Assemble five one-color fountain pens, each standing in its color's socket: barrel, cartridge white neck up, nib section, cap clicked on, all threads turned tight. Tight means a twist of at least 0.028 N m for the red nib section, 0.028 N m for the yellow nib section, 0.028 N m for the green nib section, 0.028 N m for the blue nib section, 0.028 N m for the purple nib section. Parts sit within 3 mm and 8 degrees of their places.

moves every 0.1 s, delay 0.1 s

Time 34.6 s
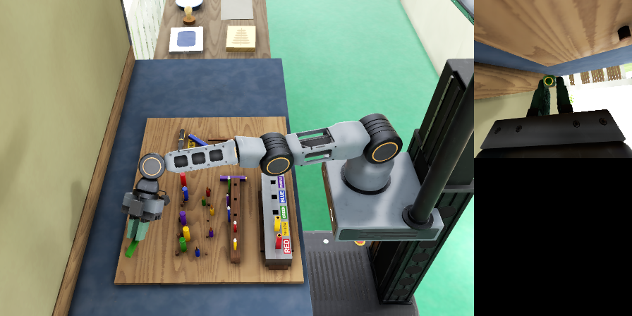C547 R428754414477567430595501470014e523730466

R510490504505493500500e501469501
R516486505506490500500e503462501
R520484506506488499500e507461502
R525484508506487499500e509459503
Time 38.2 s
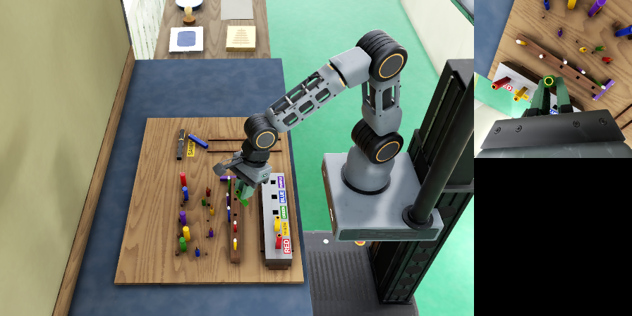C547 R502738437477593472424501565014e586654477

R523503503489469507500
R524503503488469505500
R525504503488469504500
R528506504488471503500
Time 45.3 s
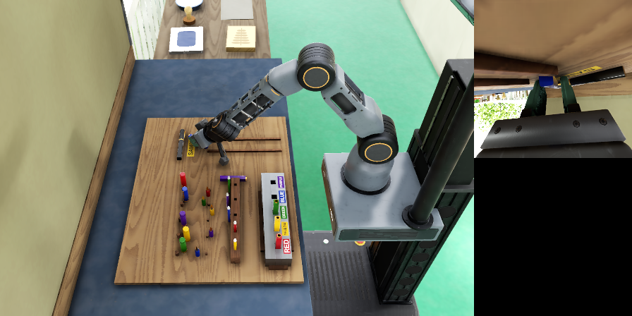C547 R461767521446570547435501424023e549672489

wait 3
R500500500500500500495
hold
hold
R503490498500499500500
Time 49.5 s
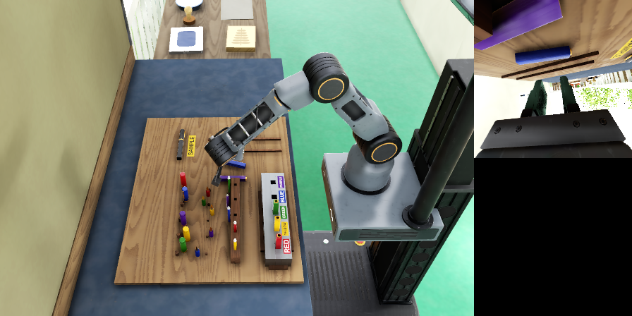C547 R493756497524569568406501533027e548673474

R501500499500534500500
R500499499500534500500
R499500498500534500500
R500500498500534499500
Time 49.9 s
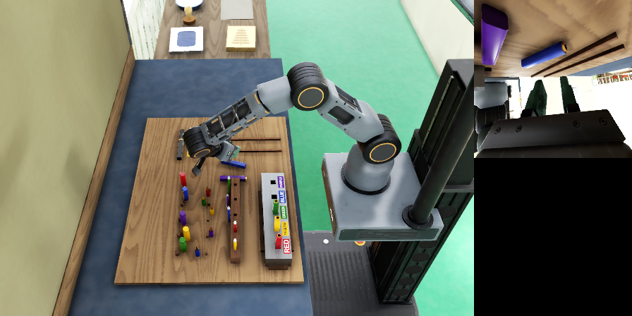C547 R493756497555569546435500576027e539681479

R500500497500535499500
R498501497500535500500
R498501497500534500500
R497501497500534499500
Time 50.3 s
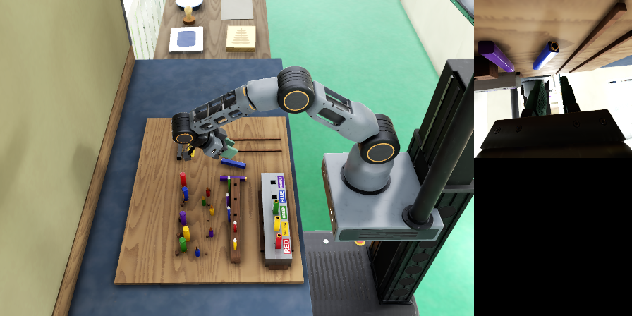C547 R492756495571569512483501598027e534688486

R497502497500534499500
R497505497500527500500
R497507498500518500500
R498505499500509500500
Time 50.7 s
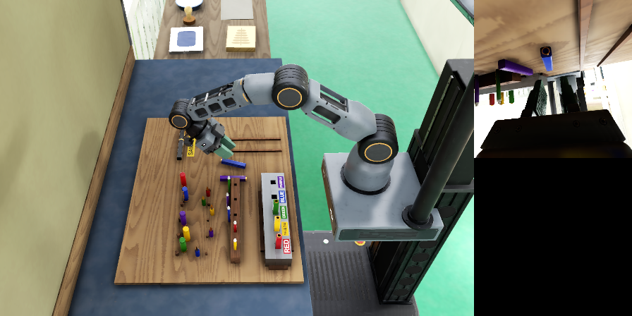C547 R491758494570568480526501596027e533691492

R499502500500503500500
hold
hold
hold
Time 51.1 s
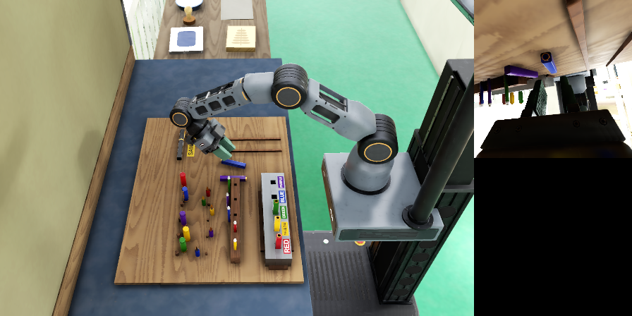C547 R490759494569568477532500595027e533691493

R501509500
R501518499
R500519499
R500515500
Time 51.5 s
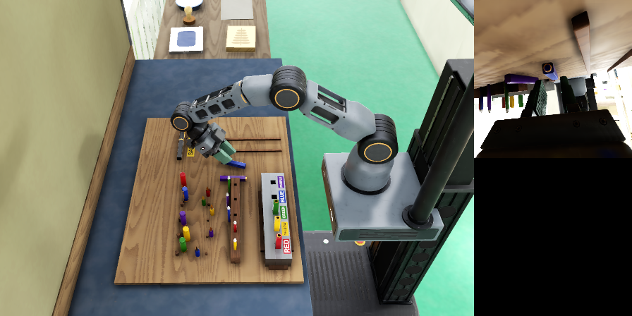C547 R491764494569568477531500595027e532693493

R500508500
hold
R500500500
R500500500499500500483
hold
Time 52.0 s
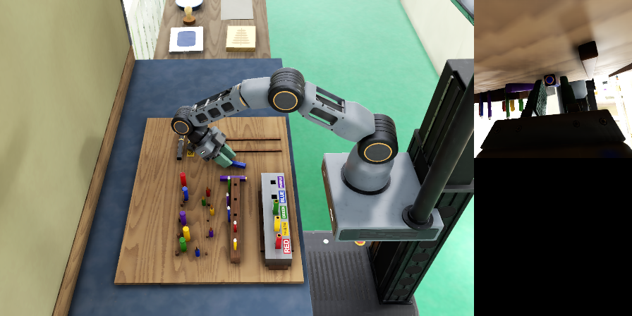C547 R491766494569568476531501595027e531694493

hold
hold
hold
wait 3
R502489499501496503500
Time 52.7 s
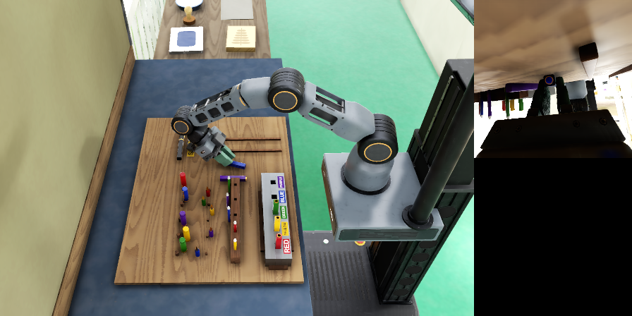C547 R491766494569568476531501595014e531694493

R504478497502491507500
R507475494503484514500
R509479492503477519500
R510482490502474522500
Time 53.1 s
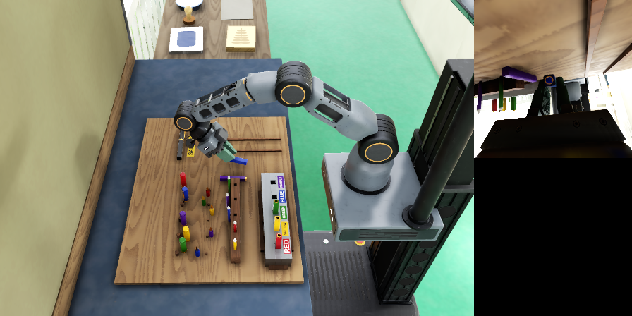C547 R493758492561579490514502599014e541680487

R511484488499473522500
R511487486497473522500
R511488485495473522500
R512489484492473521500
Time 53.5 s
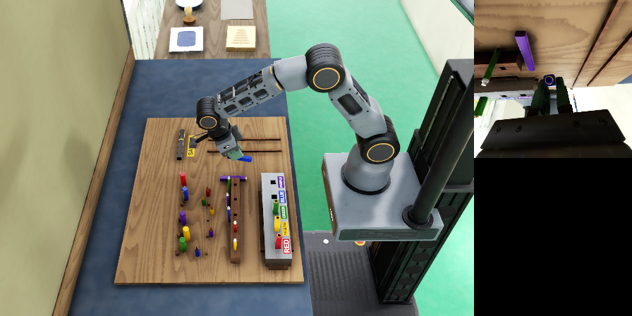C547 R497752486531595508472501596014e560664482

R513490483490474520500
R513491481488474519500
R514491479486473518500
R515491479485473516500
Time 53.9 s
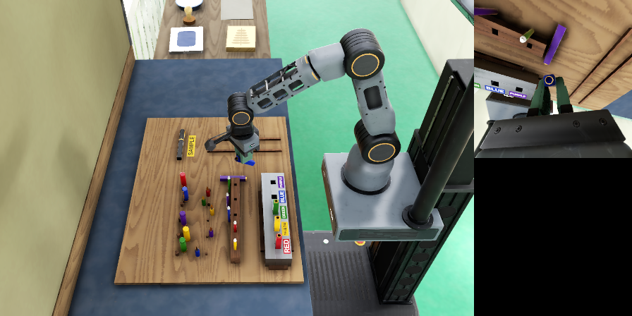C547 R503748478499600498436501577014e580656482

R515492479483474515500
R516492478481473513500
R517493478480473511500
R518493477479473508500
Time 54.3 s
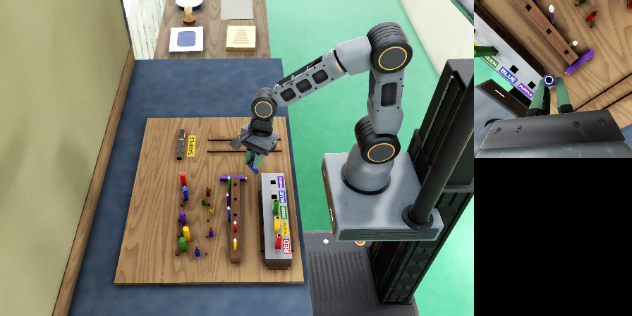C547 R510744468484594469411500545014e592654483

R520494477479473506500
R522495476480474505500
R523498476482478503500
R517503482488486501500
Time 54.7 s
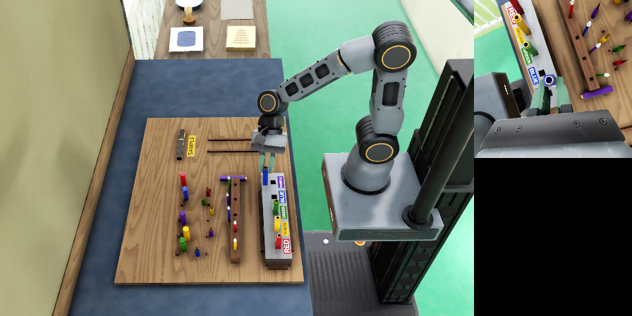C547 R519742458494578438400499509014e591654483

R510507489494494500500
R505506495498498499500
hold
hold
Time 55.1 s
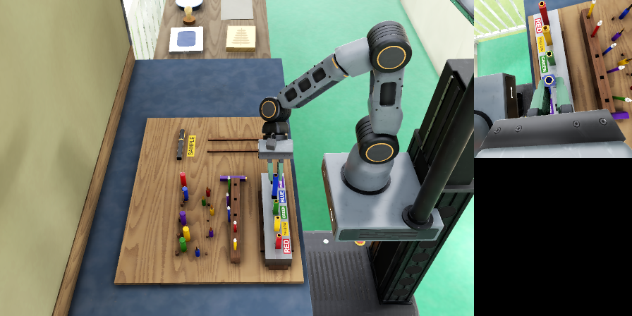C547 R523744454500573431400499500014e589654483

hold
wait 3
R500505500501500501500
R500510500
R500512500
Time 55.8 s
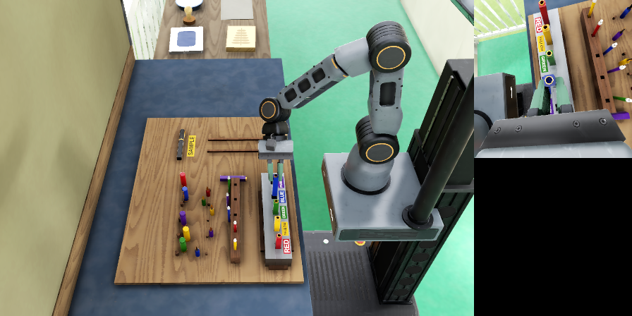C547 R523745454499573432400499500014e588654483

R500511500
R500514500
R500516501
R500514501
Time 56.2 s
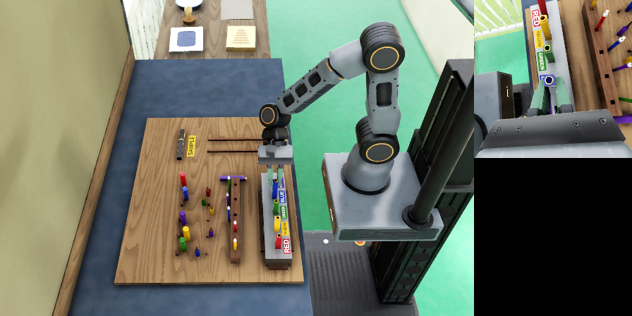C547 R523751454499573432400499500014e583655484

R500510500500500501513
R500506500
hold
hold
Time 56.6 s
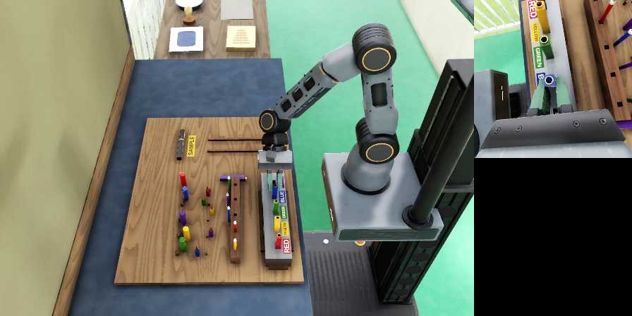C547 R523755454499573432400498500016e581655484

hold
hold
hold
hold
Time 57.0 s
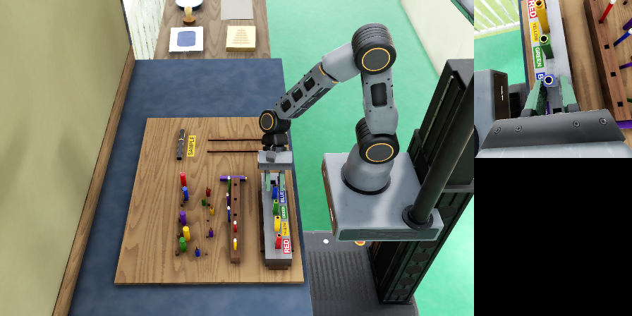C547 R523755454499573432400498500027e581655484

hold
R500488500
R500477500
R501472500
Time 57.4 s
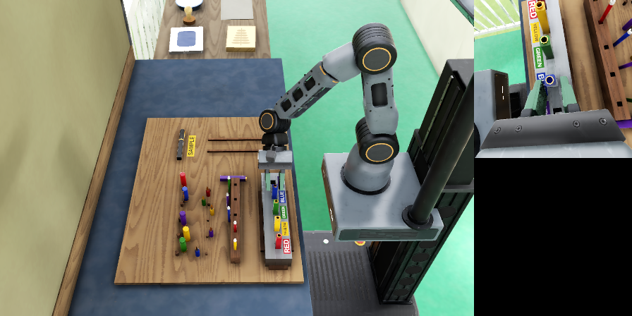C547 R523751454499573432400498500027e585654483

R498474500501499500500
R487481503507496500500
R476488507513493500500
R466496510520490501500
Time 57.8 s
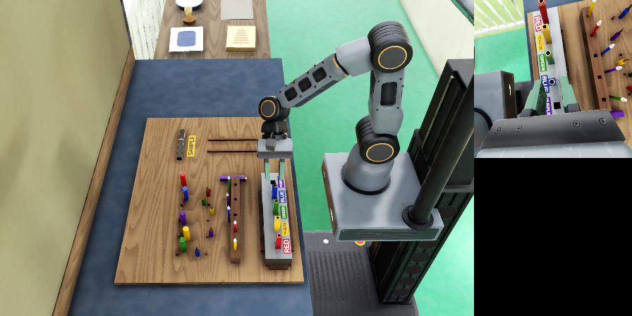C547 R519742455501578438400498496027e588654483

R461501512526487502500
R459504513529486504500
R459506514528486506500
R461509513525487507500
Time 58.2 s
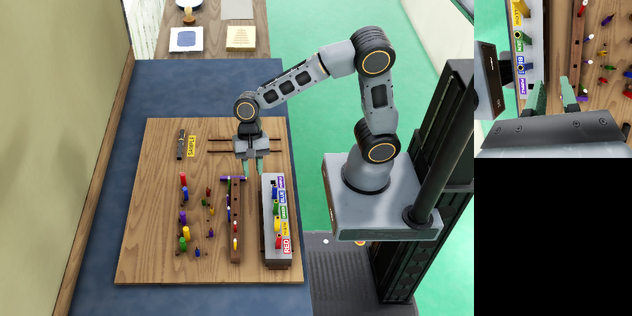C547 R503742460507596473403500476027e574657480

R465512511522489507500
R477514507514493505500
R489513504506497503500
R496508502
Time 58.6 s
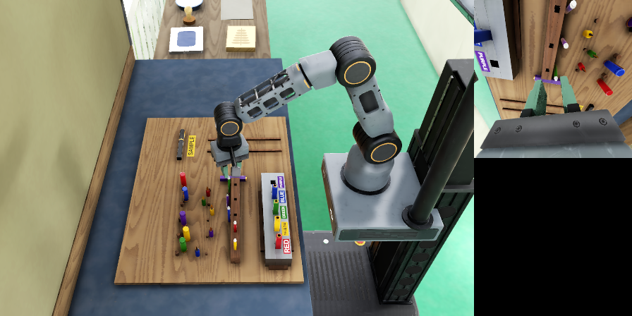C547 R490747464501600499407501463027e566661477

hold
R500501500
hold
hold
R501507500
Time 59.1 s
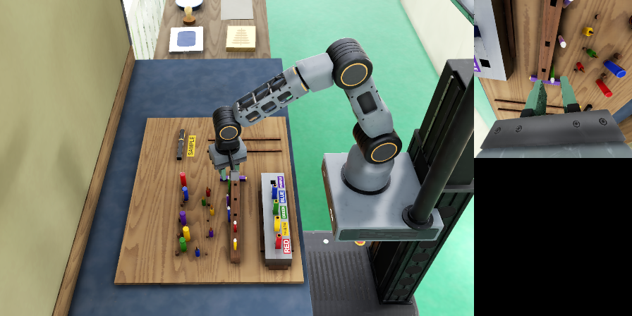C547 R489749465500600500407500463027e565661477

R501514500
R500515500
R500512500
hold
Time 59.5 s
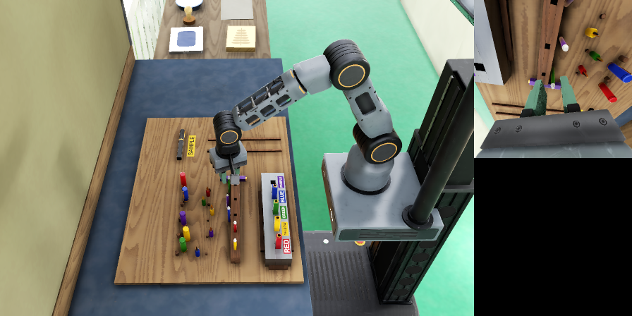C547 R490754465500600500407500463027e563662476

R500502500
hold
R500500500500500500479
hold
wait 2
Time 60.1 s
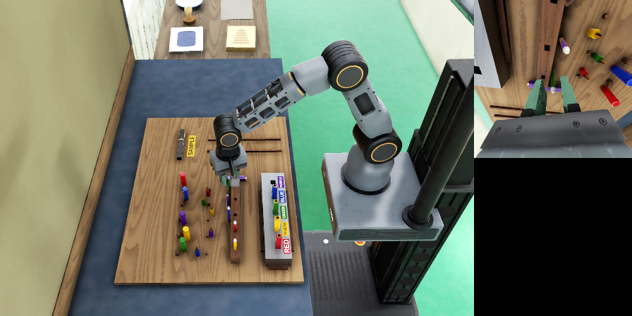C547 R490755465500600500407500463027e563662476

hold
hold
hold
hold
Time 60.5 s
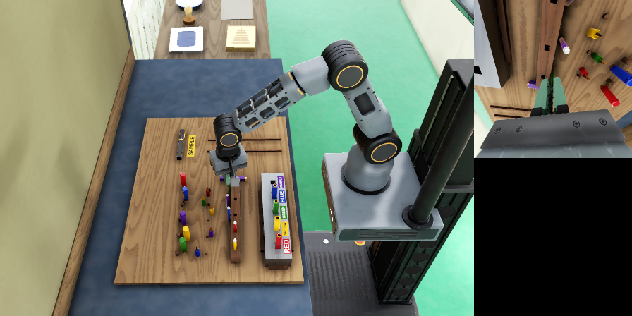C547 R490755465500600500407500463006e563662476

hold
R500500500500500500497
hold
hold
hold
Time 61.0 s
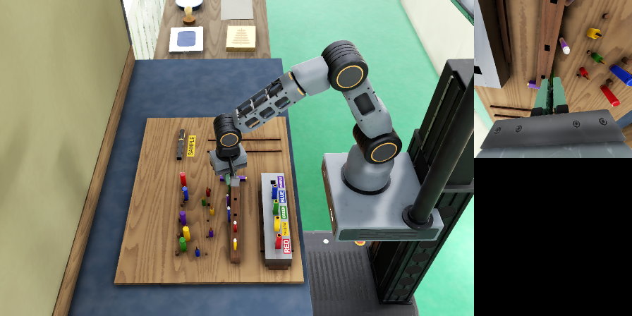C547 R490755465500600500407500463006e563662476

R500500500500500500505
hold
hold
R500498500
R500489500
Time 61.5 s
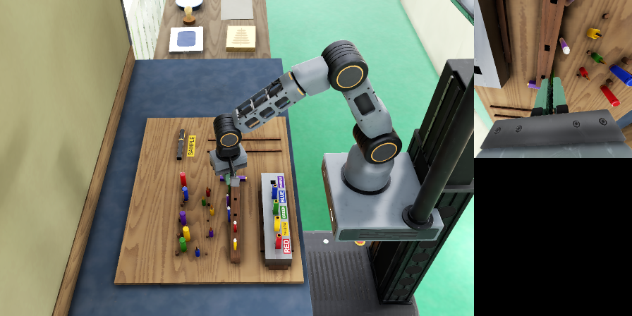C547 R490755465500600500407500463006e563662476

R501478499500499500500
R506466495500496500500
R513459490500493500500
R521461484500491499500
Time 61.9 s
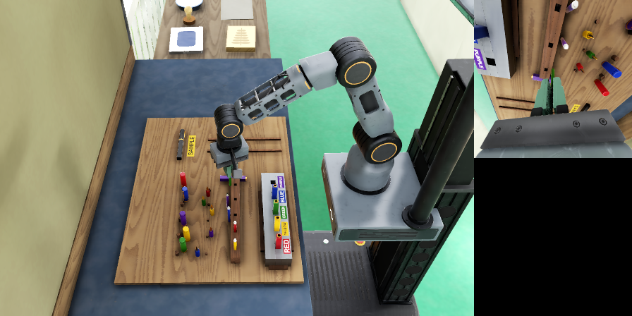C547 R492741463500600500409500458006e570659477

R527466479500490499500
R532473475500489500500
R535478472500489500500
R537484471500489499500
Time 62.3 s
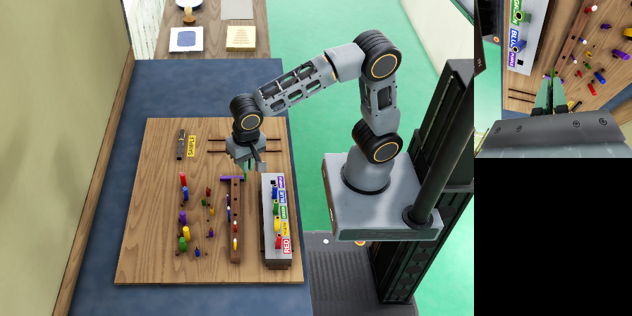C547 R506729452500600501417500444006e584655477

R537489470500490499500
R534495472500491499500
R529500476500493500500
R519506484
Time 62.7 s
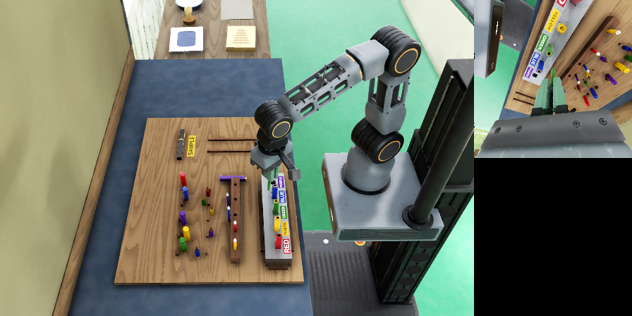C547 R520726440500600501426501433006e593654479

R510509492
R503506497499500499500
R501502499
hold
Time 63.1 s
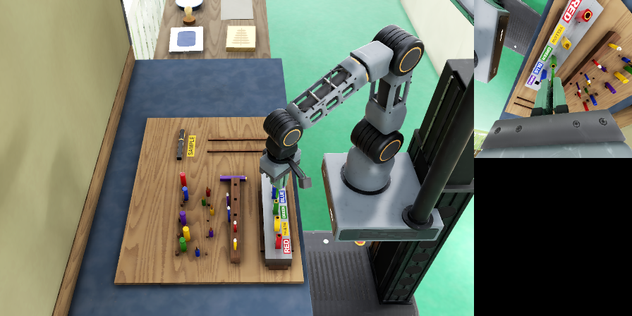C547 R523728437500600500426501432006e593653479

hold
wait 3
R499506500
R499511500501500501500
R500513500
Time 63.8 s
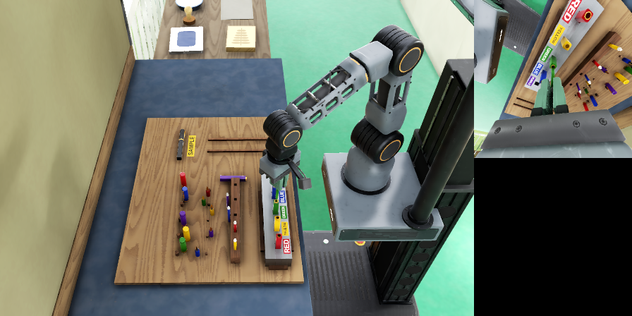C547 R523730437500600501426500432006e593654478

R500513500
R500517501
R500522500
R500524500
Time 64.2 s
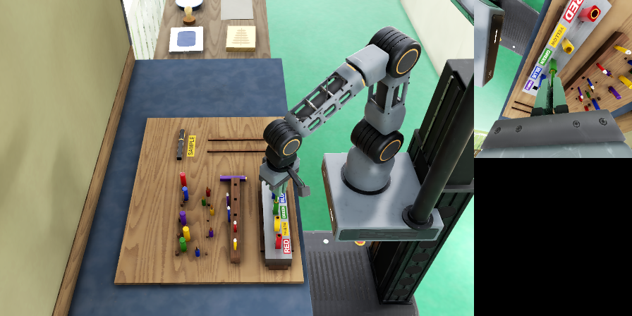C547 R523738437500600501426501432006e590654477

R500523500
R500518501
R500512500500500500521
R500505500
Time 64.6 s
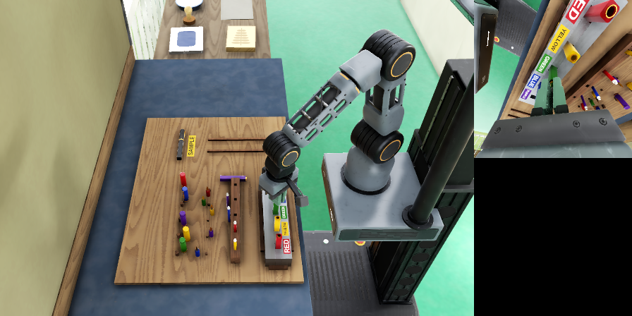C547 R523746437500600501426501432006e587655475

R500501500
hold
hold
hold
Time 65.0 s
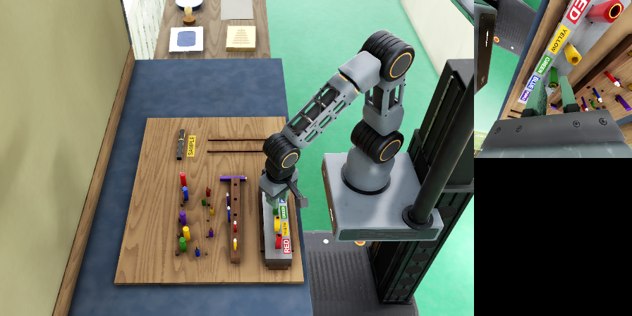C547 R523747437500600501426501432027e587655475

hold
hold
R499490501
R497480503500502500500
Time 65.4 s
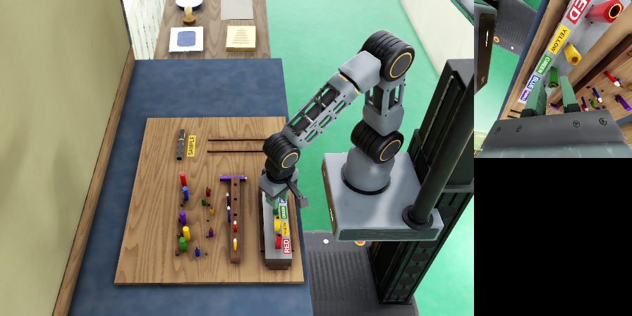C547 R523745437500600501426501432027e587654475

R489481511501512501500
R481488519502522501500
R478496522503529501500
R479500521503533502500
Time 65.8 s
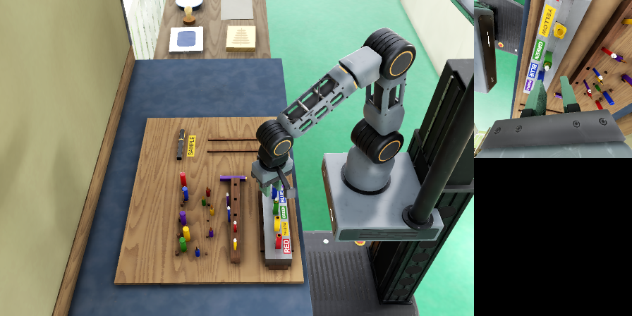C547 R516739445499600504410501456027e587654476

R480503520504535502500
R480505520504535501500
R480506520504535500500
R481507521504535500500
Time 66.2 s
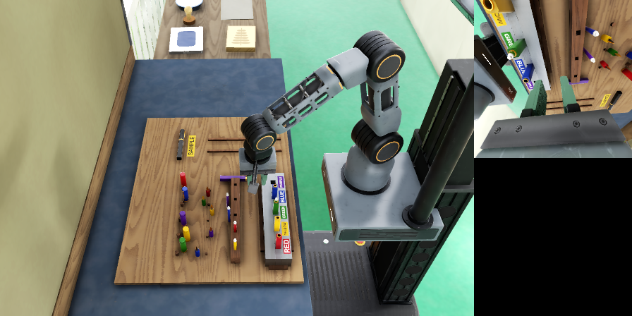C547 R507741453501600510400501508027e580656475

R482508520504535499500
R482508519504535499500
R482509519503534499500
R482510519503534498500
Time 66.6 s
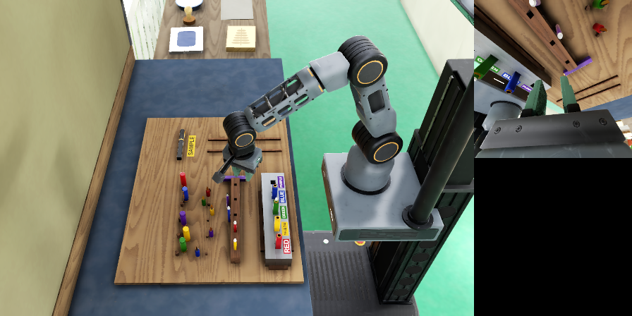C547 R499745462509599512418500558027e570659475

R482510518503535497500
R483511517503535497500
R484512517502535497500
R483514517501535497500
